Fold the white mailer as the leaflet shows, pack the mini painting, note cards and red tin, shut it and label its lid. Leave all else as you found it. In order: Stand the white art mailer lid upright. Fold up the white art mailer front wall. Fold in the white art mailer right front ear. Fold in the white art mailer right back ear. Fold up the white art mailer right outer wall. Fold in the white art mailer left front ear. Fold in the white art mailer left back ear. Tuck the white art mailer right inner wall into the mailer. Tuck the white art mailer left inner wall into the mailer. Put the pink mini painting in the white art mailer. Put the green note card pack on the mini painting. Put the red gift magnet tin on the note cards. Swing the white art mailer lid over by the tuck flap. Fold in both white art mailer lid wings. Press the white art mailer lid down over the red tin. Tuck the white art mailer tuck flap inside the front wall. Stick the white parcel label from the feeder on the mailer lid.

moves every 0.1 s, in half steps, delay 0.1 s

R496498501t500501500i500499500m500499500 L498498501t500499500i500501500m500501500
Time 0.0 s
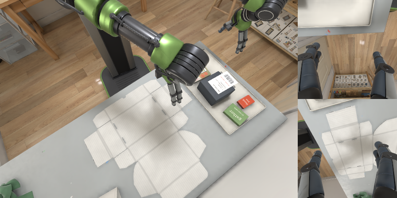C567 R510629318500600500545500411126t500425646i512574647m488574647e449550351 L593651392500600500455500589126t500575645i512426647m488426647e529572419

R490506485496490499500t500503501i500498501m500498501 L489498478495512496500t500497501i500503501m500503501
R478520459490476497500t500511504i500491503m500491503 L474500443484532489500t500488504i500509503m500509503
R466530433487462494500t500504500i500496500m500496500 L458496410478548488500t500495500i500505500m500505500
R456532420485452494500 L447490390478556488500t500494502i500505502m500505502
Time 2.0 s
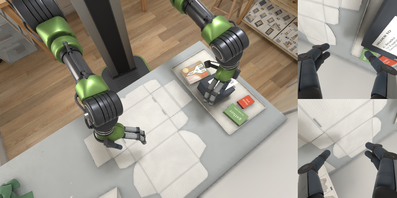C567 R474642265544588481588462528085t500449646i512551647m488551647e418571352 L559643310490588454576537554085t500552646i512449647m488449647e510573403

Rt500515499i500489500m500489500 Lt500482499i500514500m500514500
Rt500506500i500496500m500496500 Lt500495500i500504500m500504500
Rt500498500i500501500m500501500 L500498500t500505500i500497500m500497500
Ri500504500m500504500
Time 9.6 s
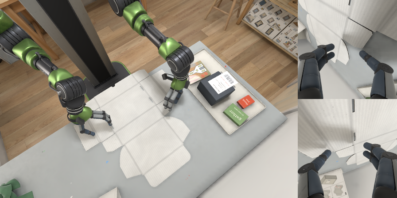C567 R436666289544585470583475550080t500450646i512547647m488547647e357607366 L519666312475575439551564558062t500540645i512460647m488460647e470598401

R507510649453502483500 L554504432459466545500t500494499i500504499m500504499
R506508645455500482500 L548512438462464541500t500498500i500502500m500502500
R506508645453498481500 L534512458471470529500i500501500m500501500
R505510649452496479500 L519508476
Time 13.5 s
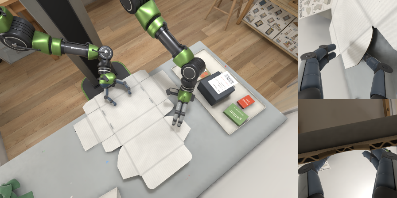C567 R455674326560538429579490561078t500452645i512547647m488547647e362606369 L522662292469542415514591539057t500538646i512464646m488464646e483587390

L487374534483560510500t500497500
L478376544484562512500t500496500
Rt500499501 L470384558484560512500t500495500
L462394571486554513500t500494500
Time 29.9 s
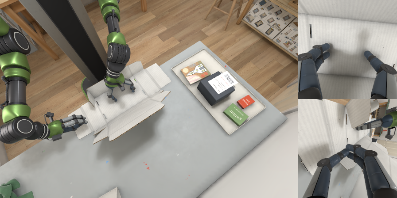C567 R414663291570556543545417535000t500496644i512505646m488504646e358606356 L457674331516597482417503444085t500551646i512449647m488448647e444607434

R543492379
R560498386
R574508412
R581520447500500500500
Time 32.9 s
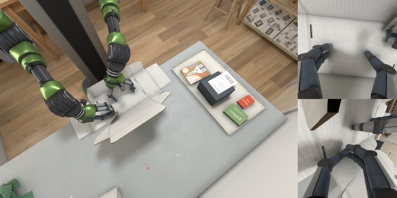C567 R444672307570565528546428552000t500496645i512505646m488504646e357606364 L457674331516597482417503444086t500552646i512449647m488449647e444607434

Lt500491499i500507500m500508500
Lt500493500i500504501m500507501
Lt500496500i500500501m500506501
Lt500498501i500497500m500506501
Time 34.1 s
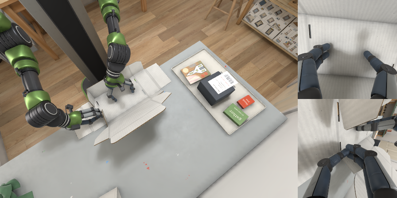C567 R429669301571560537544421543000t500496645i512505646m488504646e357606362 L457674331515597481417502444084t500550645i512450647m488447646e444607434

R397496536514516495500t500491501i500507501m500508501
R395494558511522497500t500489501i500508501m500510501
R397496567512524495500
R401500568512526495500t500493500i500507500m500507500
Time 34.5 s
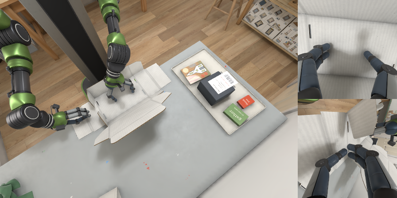C567 R413668303575556536545417534003t500489645i512509647m488509647e353607370 L457674331515597482417503444084t500550645i512450647m488447646e444607434

R407510562512524493500t500495500i500506500m500506500
R413522553512524493500t500495500i500506500 Lm500502501
R420536543511524491500t500494500i500506500m500506500
R427552532511524489500i500505500
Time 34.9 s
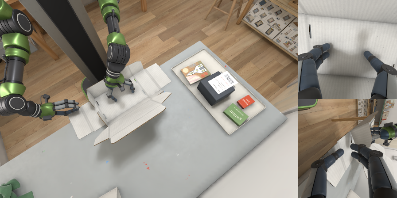C567 R398669312581551528546414523017t500482645i512516647m488517647e352605384 L457674331516597481417503444084t500550645i512450647m488447646e444607434

R434566523509524488500t500495500i500506500m500506500
R439578512508524488500
R442586507508526488500t500495500i500506500m500505500
R443588503506526487500m500504500
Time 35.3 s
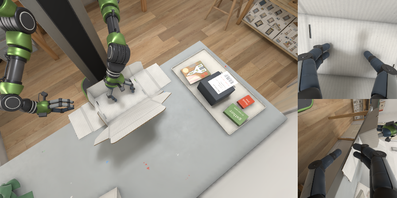C567 R387678317588544520542410512029t500476645i512523647m488523647e356605386 L457674331516597481417503444084t500550645i512450647m488447646e444607434

R464578488505522489500t500496500i500504500m500504500
R503558457t500497500
R536522437501504496500t500496500i500503500m500504500
R547478442499492496500
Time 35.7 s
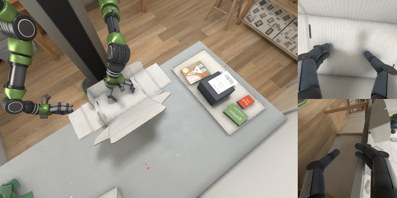C567 R380690315592537510537407505038t500472645i512527647m488527647e357606379 L457674331516597481417503444084t500550645i512450647m488447646e444607434

R543438462496480491500t500497500i500504500m500504500
R538410483495470486500t500498500
R538394496492460483500t500497500i500504500m500505500
R543390503486446484500
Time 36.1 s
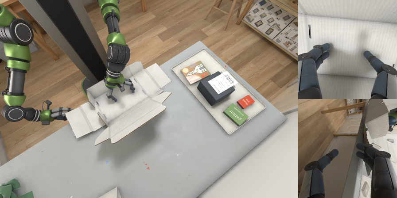C567 R387684308593533517533406508044t500468646i512530647m488530647e355606374 L457674330516597481417503444084t500550645i512450647m488447646e444607434

R554392508480436488500t500496500i500503500m500506499
R566398510476428496500m500506499
R579410505480436505500t500497500i500503500m500507499
R592428496487456511500t500498500m500507500
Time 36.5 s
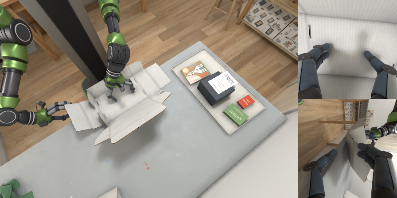C567 R394667309586531542522406525051t500465645i512533647m488533646e354607372 L457674330516597481417503444084t500550645i512450647m488447646e444607434

R603448487494484513500t500497500i500504500m500508500
R612464479501510513500
R610476484503522511500t500499500i500501500m500504501
R600486506505520505500
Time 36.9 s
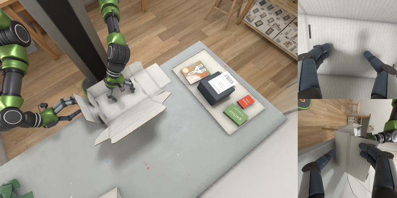C567 R409658308575538553523409534059t500462645i512537647m488540646e354607368 L457674330516597481417503444084t500550645i512450647m488447646e444607434

R591492531504512499500t500501500m500500501
R582496547t500507499i500495499m500494500
R570498546504502495500t500513498i500490498m500489499
R547498533t500517496i500487498m500485498
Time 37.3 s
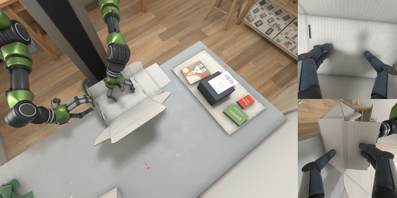C567 R424656311579539548527408530057t500463645i512535647m488540647e354607369 L457674330516597481417503444084t500550645i512450647m488447646e444607434

Rt500496501i500505501m500499500
Rt500491502i500508502
Rt500486503i500512502
Rt500488502i500506501
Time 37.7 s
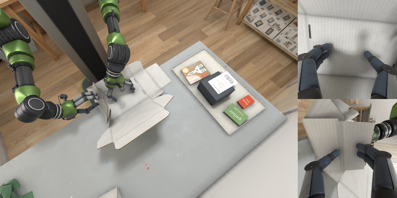C567 R430655315579537548526408529045t500470644i512532646m488533646e353607370 L457674330516597481417503444084t500550645i512450647m488447646e444607434

Rt500490501i500501500
Rt500492500
Rt500493500
Ri500498499
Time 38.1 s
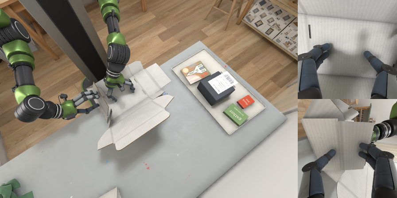C567 R430655315579537548526408529058t500461646i512537647m488535646e353607370 L457674330516597481417503444084t500550645i512450647m488447646e444607434

R488502491500500500500t500502500i500497499m500498500
R460502471499500504500t500510499i500493499m500493499
R431500448498500508500t500517497i500489498m500489498
R411496432497500510500t500502500i500501500m500502500
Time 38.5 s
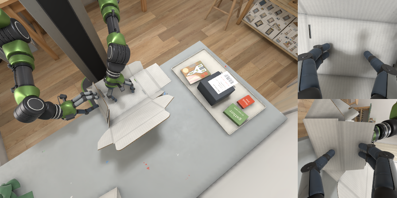C567 R428655314579538548526408529055t500462645i512535646m488534646e353607370 L457674330516597481417503444084t500550645i512450647m488447646e444607434

R402494426495500511500t500496501i500505501
R398490427494500513500i500509502
R397488429493502517500i500505501 L501508504
R397482430492502521500i500501500 L501488504
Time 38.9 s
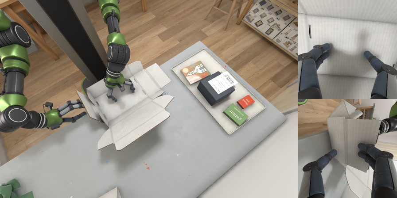C567 R414655303577543547531410531053t500465645i512535647m488534646e355607365 L457674330516597481417503444085t500550645i512450647m488447646e444607434

R414470443496514522500t500498500i500501500m500502500 L503472511497512495500t500495501i500504500m500507501
R450444472503542519500 L506462522489532489500t500491500i500508499m500510500
R485422500510568517500t500497500i500502500m500503500 L509460534481554480500t500482499i500516499m500516500
R513412522517586515500 L511464542475566477500t500499500i500501500m500502500
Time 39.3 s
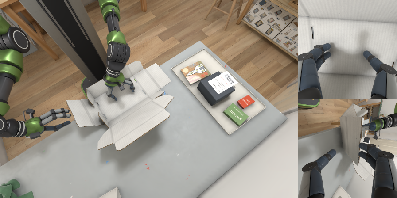C567 R401651293576552540542415530057t500463646i512536647m488536646e355606362 L457671331517596480414504449077t500547646i512453647m488453647e443607435

R518430524514570510500 L509474536480554482500i500497500
R514460516511544505500
R507484506 Li500497500
hold
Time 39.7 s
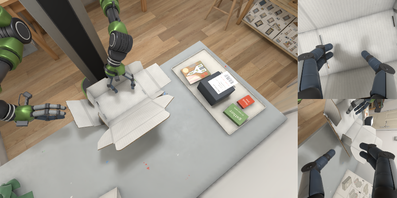C567 R403640295582555513555417505060t500461646i512538647m488538646e353607373 L459666336518592464404509475072t500545646i512456647m488456647e441606443

L500500500
hold
hold
R516476519512534501500t500499500i500502500m500502500 L504486518490526491500
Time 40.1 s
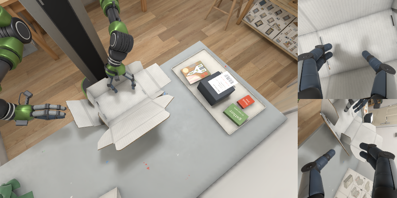C567 R403639295583555512555417502060t500461646i512538647m488538646e353606373 L459666336518591464403509477074t500546646i512455647m488455647e441606443

R535456532524568502500t500497500i500503500m500503500 L511476528480552482500t500494500i500505500m500505500
R551452543536590504500 L515468535473568478500t500497500i500503500m500503500
R556462546541594503500t500497500i500503500m500503500 L515466535471572478500t500495500i500505500m500505500
R558482545545592502500t500498500 L516466533471570478500t500495500i500505500m500505500
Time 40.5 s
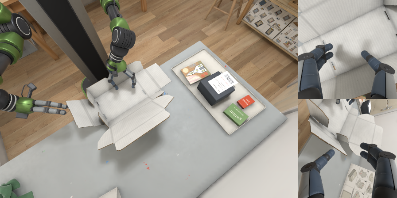C567 R407635298583556495554418480064t500459646i512540647m488540646e351606379 L460664339515587453401515495068t500543646i512457647m488458647e438605446

R559498541548592500500t500497500i500503500m500503500 L516468531471568478500i500505500m500505500
R559512541549590501500i500503500 L517468529469568477500t500495500i500505500m500505500
R561524543551590502500t500497500i500504500m500503500 L516470531469568477500t500495500i500505500m500505500
R562530548551588502500 L517472536469568477500t500495500i500505500m500505500
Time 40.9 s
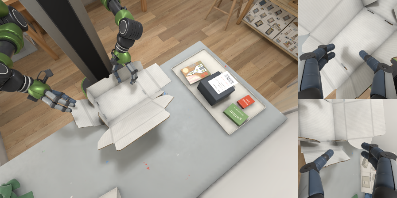C567 R416633304573561470535429439070t500456646i512543647m488543646e346605386 L463658344505577436408528528059t500538646i512462647m488462647e434605449

R565536551553590502500t500497500i500503500m500503500 L516472540467566477500t500495500i500505500m500505500
R566540553551590502500 L515474543467566477500t500495500i500505500m500505500
R566542553551590502500t500497500i500503500m500503500 L512476549465566476500t500495500i500505500m500505500
R566542555552588500500 L508480554465568476500t500495500i500505500m500505500
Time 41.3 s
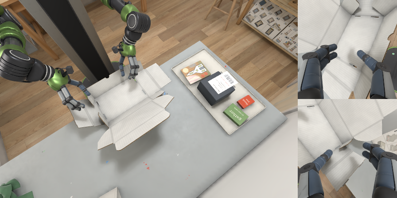C567 R426638310554573457499450414075t500453646i512546647m488545646e341604384 L465654349488565425427546551048t500532646i512467647m488468647e430604449

R568538556552588500500t500497500i500503500m500503500 L505486559465568476500t500495500i500505500m500505500
R568536556552588500500 L501490565465568476500t500494500i500506500m500505500
R569534552551588502500t500497500i500503500m500503500 L500496568468568475500t500495500i500506500m500505500
R565536549549586501500 L498502570469568475500t500495500i500505500m500505500
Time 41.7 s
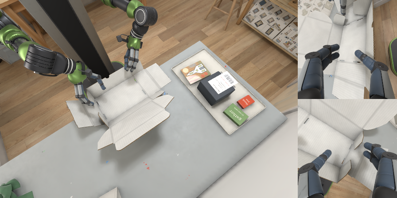C567 R436645319532585458457473414081t500450646i512548647m488548646e341605377 L466651357468553422455564562036t500526646i512473647m488473647e427604447

R563540544547580502500m500502500 L498510570471566476500t500494500i500506500m500505500
R555562534539564502500 L499518572473566478500t500495500i500506500m500505500
R549584524531546502500 L500526570477564479500t500495500i500506500m500505500
R540612513520526501500 L503534567482562481500t500495500i500506500m500505500
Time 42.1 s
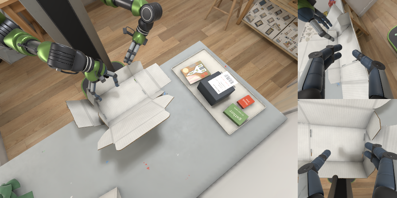C567 R445652326514594470424491436084t500449646i512550647m488550646e348606371 L465652368448547429487578561024t500520646i512480647m488479647e425604445

R533622507512514501500 L507542560486560482500t500495500i500506500m500505500
R520596503 L512550549494556484500t500495500i500506500m500505500
R510558503 L519556538498552485500t500494500i500506500m500505500
L523562531504550485500t500494500i500506500m500505500
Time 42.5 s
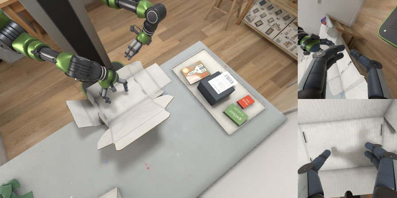C567 R451669328510597478417495445085t500449646i512550647m488550646e354607368 L466658378431547444513583554012t500514646i512486647m488484647e427605442

L525562523506546487500t500494500i500506500m500505500
L518546517505532489500t500494500i500506500m500505500
Lm500506500
L503510505m500506500
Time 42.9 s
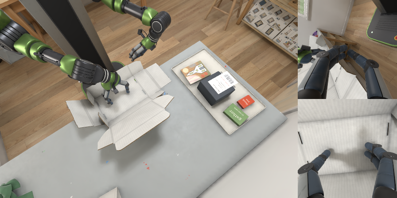C567 R452672328510597478417496445085t500449646i512550647m488550646e354607368 L469667383423552463532581549000t500508646i512493647m488490647e434606438

L499504502501502498500t500495497i500505498m500504498
Lt500490495i500509496m500507497
Lt500485492i500512494m500510495
Lt500482490i500515492m500513493
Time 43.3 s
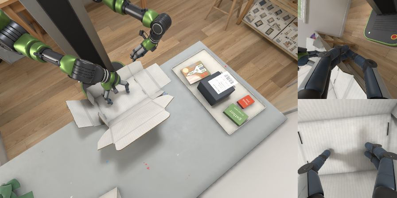C567 R451672328510597478417496445085t500449646i512550647m488550646e354607368 L470669383423554466534580549000t500503644i512496646m488495646e435606438

Lt500491495i500509496m500507497
R498498501 L496498499t500498499i500504498m500502499
R497496503 Lt500502501i500501500m500499501
Lt500501500m500499500
hold
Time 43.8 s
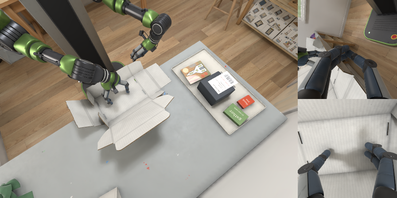C567 R451672328510597478417496445085t500449646i512550647m488550646e354607368 L470669383423554466534580549000t500503644i512496646m488495646e435606438

Li500501499
L498500499
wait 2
R500508500500498500500 Lm500501500
R501516498 L501498496
R501522498 L520496472495500496500
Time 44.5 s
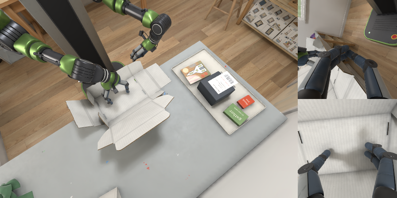C567 R451672328510597478417496444085t500449646i512550647m488550646e354607368 L470669383423554466534580549000t500504644i512496646m488495646e435606438

R501524498 L540492443489498493500
L550490414482498489500
R498516499t500499500 L542488398479498484500
Rt500498500 L522492388477500479500
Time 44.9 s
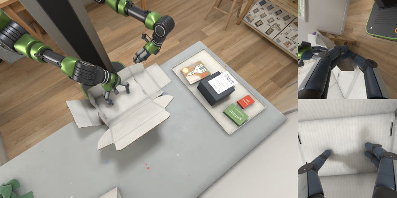C567 R452674328511597478417497444084t500449645i512550647m488551646e355607368 L475668374425555462537581544000t500504644i512496646m488495646e439606435

Rm500500501 L496496385475500477500
L466502389482500476500
Rt500497501 L442508399492500477500
R496516499499500502500t500496501 L420518427502500478500
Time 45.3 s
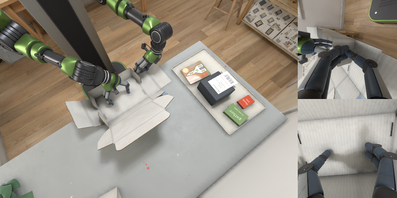C567 R452674328511597478417497444084t500450645i512550647m488551646e355607368 L475668357432559457547581535000t500504644i512496646m488496646e443607433

L409524454506500479500
R496516499 L427522478506498485500
Rt500495500 L461512490502498492500
R498516499 L514502487496500507500
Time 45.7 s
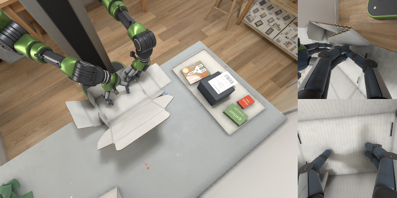C567 R452674328511597479417497444084t500449646i512550647m488550646e355607368 L463671349438567459555574537000t500504644i512496646m488495646e441606436

L559494483489500516500
Rt500495500m500501501 L589488487489500518500
L604482499490500514500
L606480512
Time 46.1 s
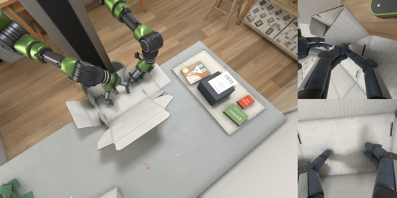C567 R452674328511597479417497444084t500449646i512550647m488550646e355607368 L470670347434561456550579534000t500504644i512496646m488495646e444607432

Rm500501501 L608476521
Rt500494500 L615474519496500499500
Rt500494499 L625470513492500498500
L632470503490500497500
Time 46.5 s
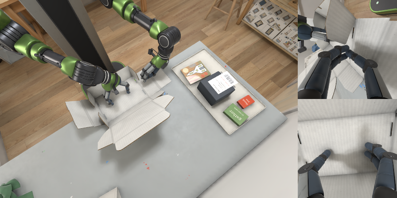C567 R452674328511597479417497444084t500449646i512550647m488550647e355607368 L487667350433558454548582532000t500504644i512496646m488495646e451606426

Rt500494499m500502501 L631472490488500497500
L618478462
L605484433494500498500
Rt500496500 L594490407
